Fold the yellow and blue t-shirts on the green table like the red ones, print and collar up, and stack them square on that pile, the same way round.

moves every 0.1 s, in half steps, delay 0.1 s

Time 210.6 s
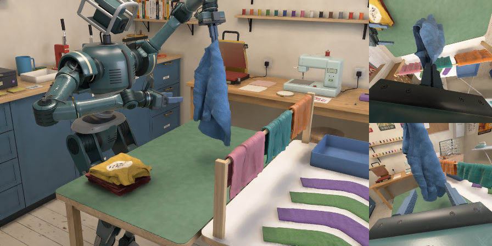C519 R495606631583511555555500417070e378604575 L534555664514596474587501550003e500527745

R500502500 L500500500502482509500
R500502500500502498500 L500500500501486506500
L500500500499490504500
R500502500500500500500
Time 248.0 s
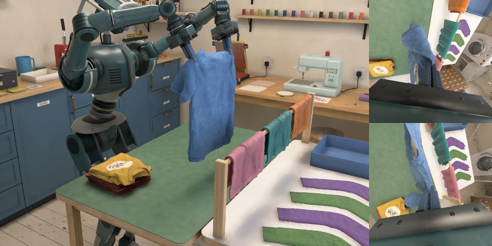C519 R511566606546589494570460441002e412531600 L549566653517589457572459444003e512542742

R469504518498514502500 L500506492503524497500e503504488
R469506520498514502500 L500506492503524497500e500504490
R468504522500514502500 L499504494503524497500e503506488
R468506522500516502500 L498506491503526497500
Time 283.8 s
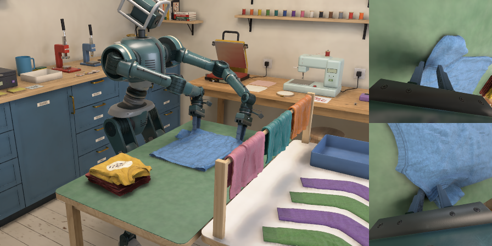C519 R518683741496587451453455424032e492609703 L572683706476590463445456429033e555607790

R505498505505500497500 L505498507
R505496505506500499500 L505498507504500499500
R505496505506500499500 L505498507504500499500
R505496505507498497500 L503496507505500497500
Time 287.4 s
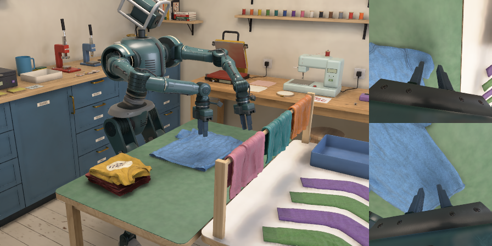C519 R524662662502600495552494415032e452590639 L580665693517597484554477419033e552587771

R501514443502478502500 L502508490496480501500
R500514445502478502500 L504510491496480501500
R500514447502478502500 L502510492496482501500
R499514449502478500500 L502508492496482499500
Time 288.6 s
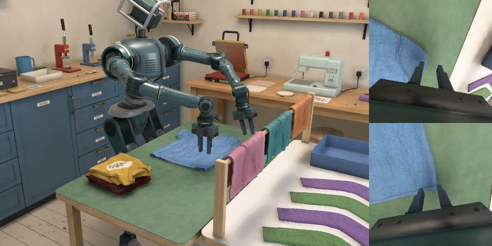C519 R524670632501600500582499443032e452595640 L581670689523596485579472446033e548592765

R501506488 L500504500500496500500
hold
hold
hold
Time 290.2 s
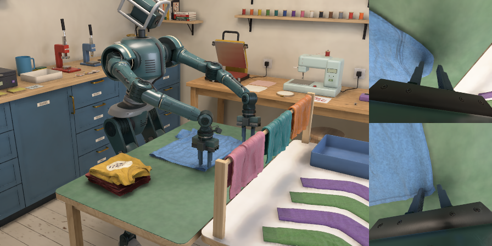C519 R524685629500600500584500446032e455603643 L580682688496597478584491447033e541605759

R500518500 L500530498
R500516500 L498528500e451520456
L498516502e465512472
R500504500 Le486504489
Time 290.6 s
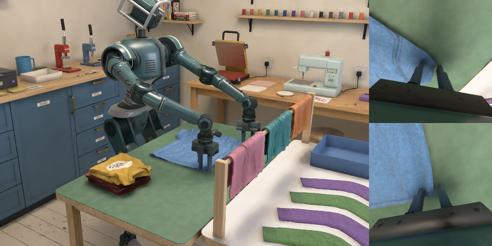C519 R524688629500600500584500446032e456604644 L580687688496597478584491447032e533609751

hold
hold
hold
Le514500511
R500502500 Le524498522
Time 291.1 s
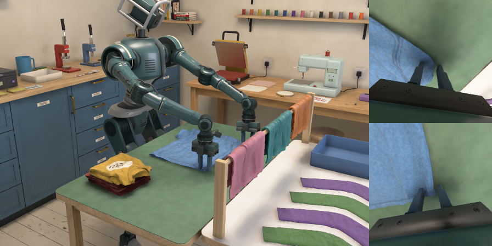C519 R524688629500600500584500446032e456604644 L580687688496597478584491447032e533609752

hold
hold
R500502500
hold
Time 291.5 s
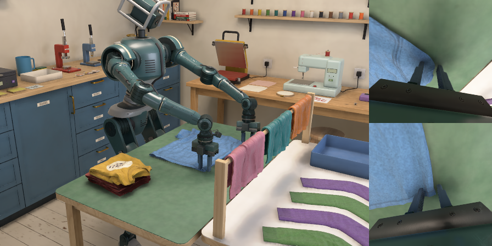C519 R524688629500600500584500446032e456605644 L580687688496597478584491447032e535609754

R500502500500500500468 L500504500500500500468
hold
L500502500
L502502500
hold
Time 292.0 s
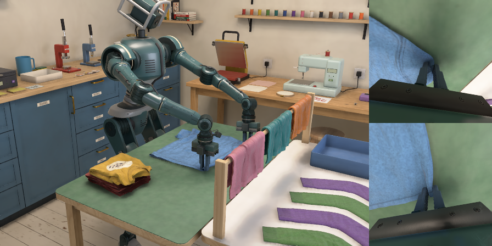C519 R524688629500600500584500446005e456605644 L579687688496597478584491447006e535609753

hold
hold
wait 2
R500498500498500500500 L502490498498500498500
R500492500497500497500 L500480498499500496500
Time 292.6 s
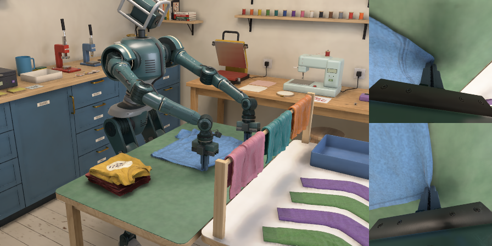C519 R524688629500600500584500446003e456604644 L580687688496597478584491447004e537608755

R500488500495500495500 L500472502499498494500
R498486502495500493500 L494468501499498494500
R496484501495500493500 L491466504498500491500
R495482503495500493500 L488464508498500491500
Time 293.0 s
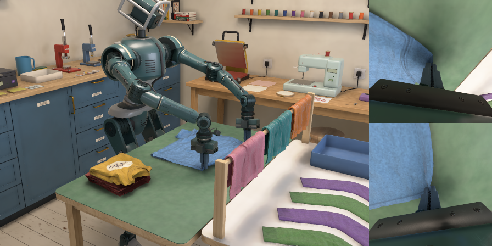C519 R524686629504600497584495446003e452602641 L579681688501597477584487448004e546602765

R495482505496500491500 L483460511498498491500
R490482506494500490500 L478458514500498492500
R487482505494500490500 L471460518500498492500e525450536
R486482507494500490500 L466464521498498491500
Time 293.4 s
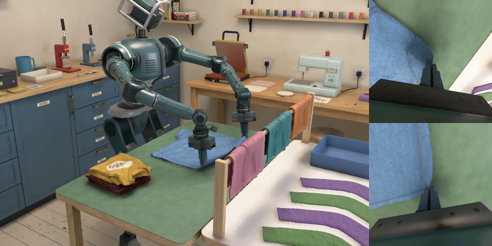C519 R522682630511599493583487446003e445599638 L575673691508597477584481449004e552593773

R486482509494500490500e466482486 L462466524498498489500
R483482513492500490500e466480486 L457468527498498489500
R480484514492500488500 L452472530498498489500
R480488514492500488500 L450478532498498489500
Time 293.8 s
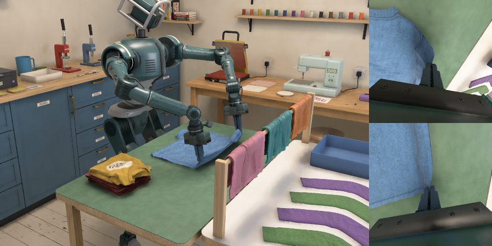C519 R519678633518598488582478447003e438596635 L567666697516596475583473451004e556583781

R479492512494500490500 L450486532499498487500
R479494512494500490500 L449492534499498487500
R479498512492500488500 L447500533498498489500e501480506
R478500514492500488500 L449506534498498489500
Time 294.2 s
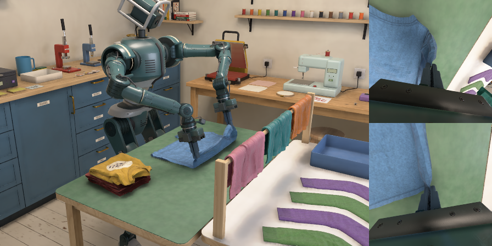C519 R514676635527595483580468449003e430595633 L555663704526593474580464452004e557578784

R480502514492500490500 L452514532499498487500
R483504511492500490500 L456516529499498487500
R486508509492500490500 L460522524498498489500
R486510509494500490500 L464530523498498489500
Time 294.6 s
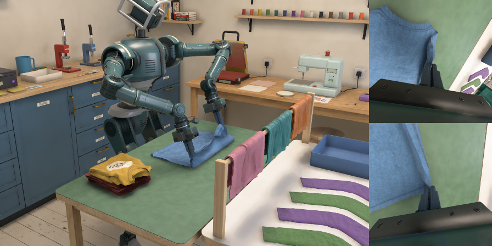C519 R510677638534591478577459451003e425596633 L546666711535590474577457454004e557579783

R488512508494500490500 L471534520500498490500
R490512506494500490500 L476532515498498489500
R493514505494500490500 L480534514498498491500
R493514503494500490500 L485536511498498491500e492524480
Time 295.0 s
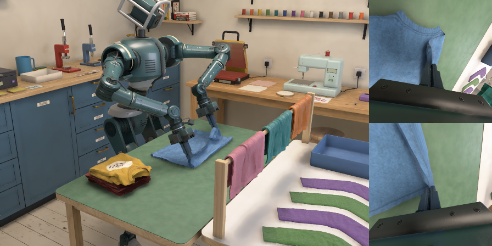C519 R508679639540588474574453452003e421598633 L541672714541587473575451455004e556585780

R495514503495500493500 L490534506500498492500
R498512502495500493500 L495530505500498492500
R500510502495500493500 L497528503499498494500
R500508500 L498524502499500496500
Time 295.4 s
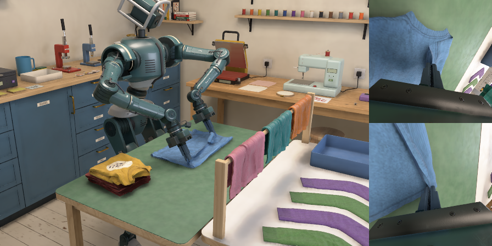C519 R507682640544585471571447454003e420601633 L539679715546585473573447456003e554590777

R500506500498500498500 L498512500
hold
L500500500
hold
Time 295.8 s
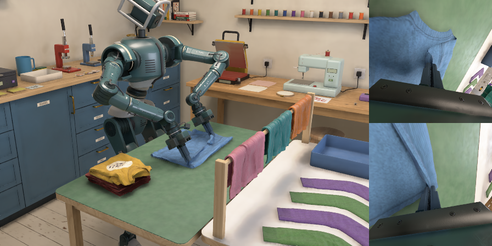C519 R507683640546584471571446455003e419601634 L538682715547584473572446457003e554592776

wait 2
R496500501498500498500 L502502500498500498500
R493502505497500495500 L502502498497500495500
R490502506497500495500 L502504498497500495500
R490502506 L502504498497500495500
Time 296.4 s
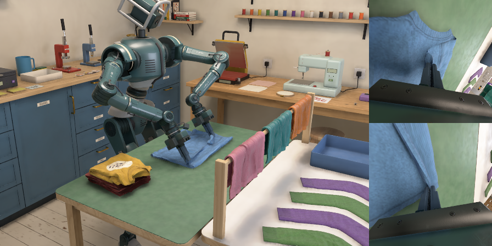C519 R506683641548582470569443455003e418602634 L539682715549583472571444457003e554593776

R495502503498500498500
hold
R500500500
hold
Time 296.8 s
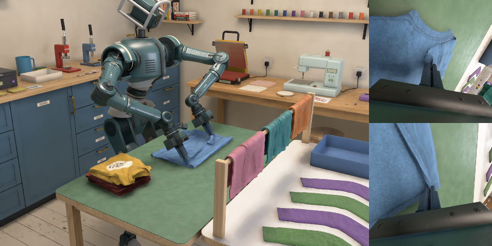C519 R505684641549582469569442456003e417602634 L539682715550582471570442458003e553593776

hold
R500500500500500500529 L500500500500500500529
hold
hold
hold
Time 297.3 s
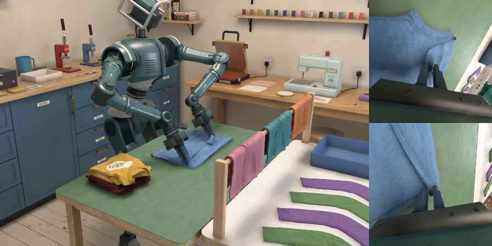C519 R505684641549582469569443456022e417602634 L539682715550582471570442458023e553593776

hold
hold
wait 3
R493498505502500502500 L493498505502500502500
R485494511503500507500 L483494511503500505500
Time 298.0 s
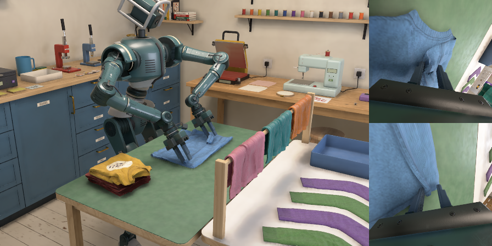C519 R505684642548582470569443455032e417602634 L538682715549582472570443458032e553593776

R478490516504500509500 L478492516505498507500
R474490517506500510500 L474490517506498510500
R469488518508500512500 L472488516508500512500
R469484520509500512500e489476495 L469484518507502514500
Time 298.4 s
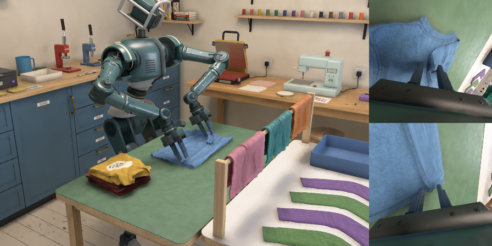C519 R500681645542587473573450453032e414600633 L533680719544586475574449456032e554591777

R468478524511500515500 L468482522509502516500e506476510
R466474523511500517500 L468478522511502517500
R464472525511500517500 L467474519511500517500
R464472525511500517500 L465474519510500519500
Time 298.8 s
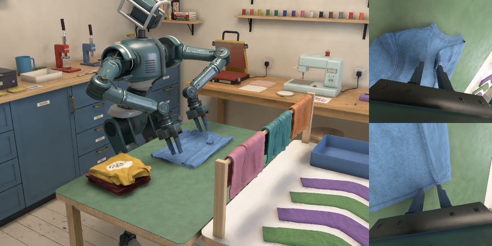C519 R492676650532592479578462450032e412595633 L526675723533592481579462452032e555587779

R463476527513500517500 L466476521510502521500
R463480527513500517500 L466480523510502521500
R461486526513500517500 L464488523510502519500
R461492526511500517500 L460496524511502517500
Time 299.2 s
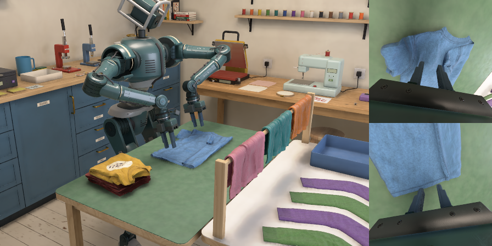C519 R484672655520597488582476447032e409592633 L519671728520597487583477449032e556584782

R459500528509500516500 L460500524509500514500
R459504528509500514500 L460502524509500514500
R461504528509500512500 L462504524509502512500
R463506527508500512500 L462506524508502512500e497502493
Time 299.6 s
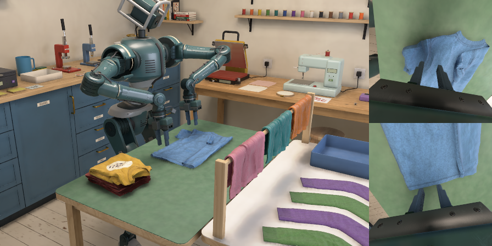C519 R475672661509599495584490446032e406592633 L510672733508600495584490447032e556585782

R464508525508500512500 L464506523508502510500e497506493
R466508523506500512500 L467508519506500510500e500510498
R471510520506500510500 L471510518506500510500
R476510517505500507500 L476510515505500507500
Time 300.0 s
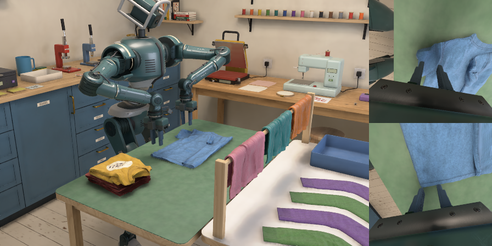C519 R469673666502600498584498446032e405592633 L504673737502600498584497446032e556587781

R485506511503500505500 L483504511503500505500
R495502505
hold
hold
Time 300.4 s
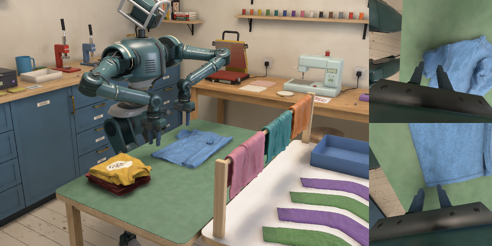C519 R467674667500600500584500446032e405592633 L501673738500600500584500446032e556588781

R498506502 L497506503
R495512503 L494512509
R495520505 L489518514
R495522505 L488522516
R492526506 L489526514
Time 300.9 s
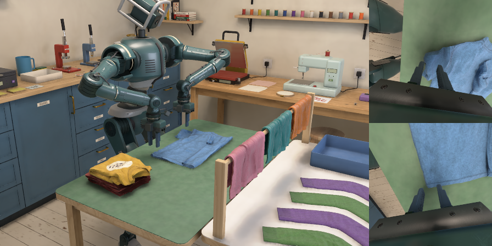C519 R466678668500600500584500446032e405594633 L499677741500600500584500446032e556591781

R493526505 L491528510
R495528503 L496528507
R500528502 L499530504
R500526500 L500528500
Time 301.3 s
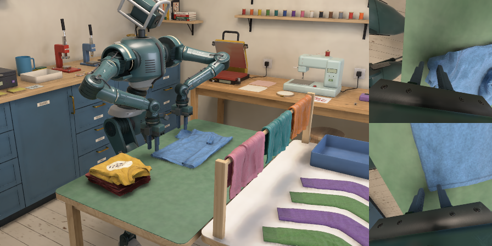C519 R465683669500600500584500446032e406596634 L498682743500600500584500446032e555596781

R500524500e511504498 L498528500
R500522498 L500524500
R502516498 L500520502
R500510500
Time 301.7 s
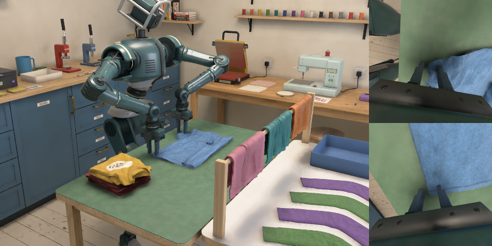C519 R465688668500600500584500446032e408597633 L498687742500600499584500446032e554599781

hold
hold
R500502500502500500468 L502508500502500500468
hold
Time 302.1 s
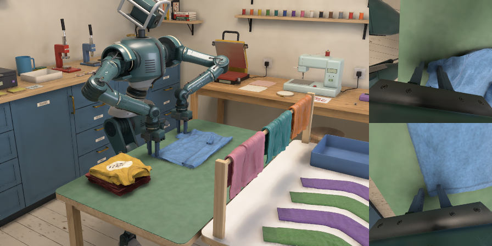C519 R465688668500600500584500446031e408597633 L498687742501600499584499446028e554599781

hold
hold
L497508505
hold
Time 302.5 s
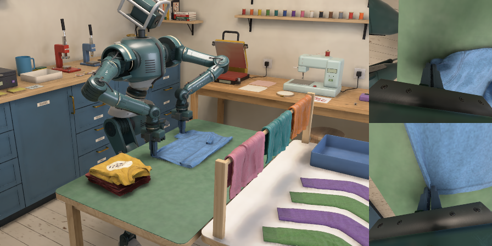C519 R465688668500600500584500446002e408597633 L498687742501600499584499446003e554599781

hold
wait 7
R498496500502500502500 L500496502503502503500
R498490500503500505500 L502484502505502505500
R502484498503500505500 L504472499505500505500e506470501
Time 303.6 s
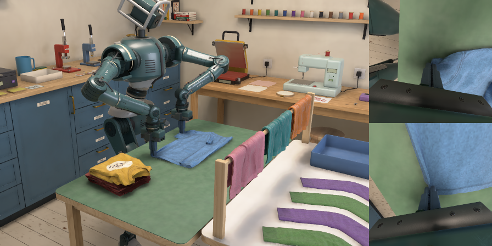C519 R465688668499600501584501446002e408597633 L498686742499600500584501446003e555598781

R502480498505500507500 L505464497505500505500
R504480499505500507500 L508462494505500507500
R507480495505500507500 L510460492506500508500
R510478494506500510500 L517458489506500508500
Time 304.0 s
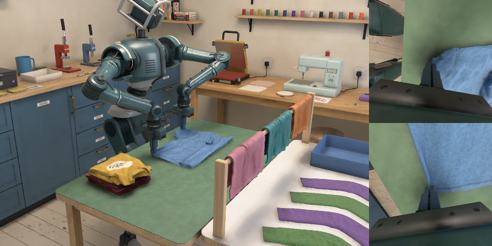C519 R465684668495600504584506446002e409595633 L500679742495600504584506446002e556591782

R510478492506500510500 L522456486506502510500
R514478491506500510500 L526458483506502510500
R516478491506500510500 L531460480506500510500
R519478488508500510500 L536462477506500510500
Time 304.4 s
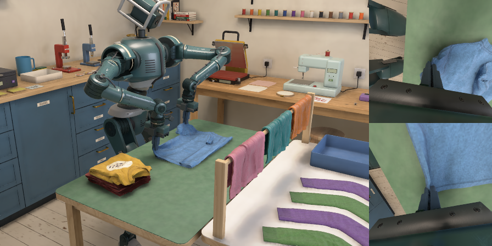C519 R468679666488599508583514447002e413594632 L504670739488599508583514446002e557585786

R520482486508500512500 L539464474508500510500
R524484485508500512500 L543470473508502510500
R526486483508500512500 L545476471508502510500
R527490481508500510500 L548482470508500510500
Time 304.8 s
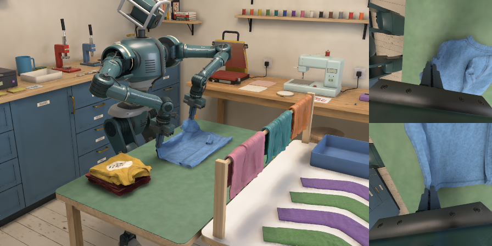C519 R473675663480597513582524448002e419593632 L513663733481597514581523446002e558583788

R527494481506500510500 L550490468508500510500
R525498481506500512500 L550498468508500510500e496506483
R524502483508500512500 L548504470508502510500e493506476
R524504485508500510500 L545510471506502510500
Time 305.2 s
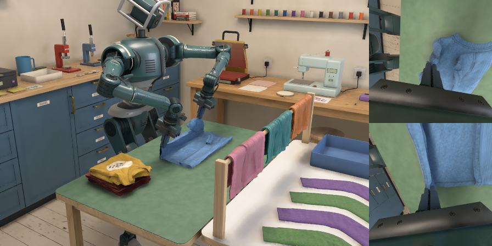C519 R478674660472594518579533449002e427594633 L523661727474595519579533448002e557584784

R522508486508500510500 L541514474506500508500
R522510486506500510500 L538520478506500508500
R517514487506500512500e537506508 L533528481506500510500
R515516489506500510500e537506508 L529534482506500510500
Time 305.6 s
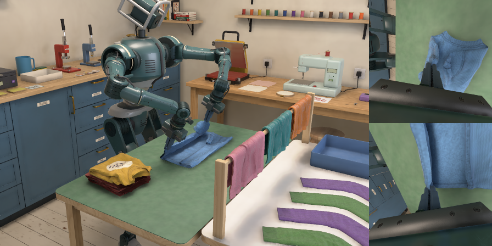C519 R483676657465591523576542451002e434596634 L532664721467591524576540449002e555589778

R512516491506500510500 L524534485506502508500
R510518494505500507500 L517534489507502506500
R507518495505500507500 L512532491505500505500
R505516497505500507500 L510532494505500507500
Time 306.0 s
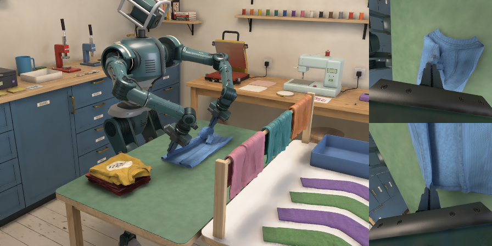C519 R485680655459587527573549453002e440598636 L537672718461588529573548451002e551596772

R504516499505500507500 L507532495505500507500
R502514498505500507500 L504530499505500505500
R500512498 L502524500503500503500
R500508500502500502500 L500514500
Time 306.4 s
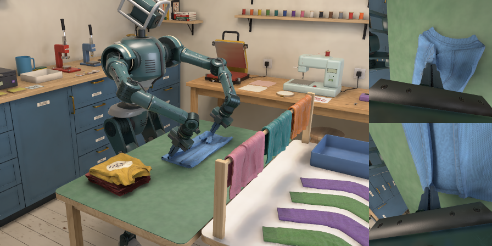C519 R486682654455584529571554454002e444601638 L538678718458585531570552452002e548601768

R500504500
hold
hold
L500500500500500502500
L500502500
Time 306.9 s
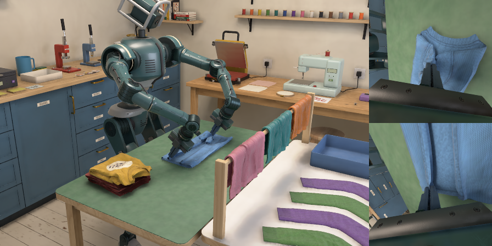C519 R486683654454584529571554454002e444601638 L538679717458585531570553452002e548602768

R502502500502500502500 L500506502502500502500
R502502500503500505500 L498508502
R500504500503500505500 L496510501
R500504498503500503500 L498508502502500502500
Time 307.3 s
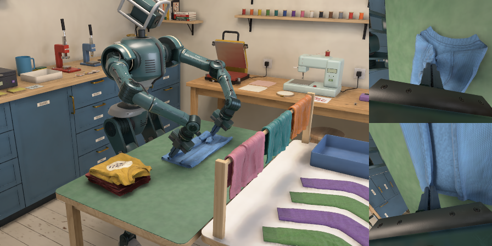C519 R486683654453583530569556455002e446602639 L537680718457584532570554452002e547603768

R500502500502500502500
hold
R500500500
hold
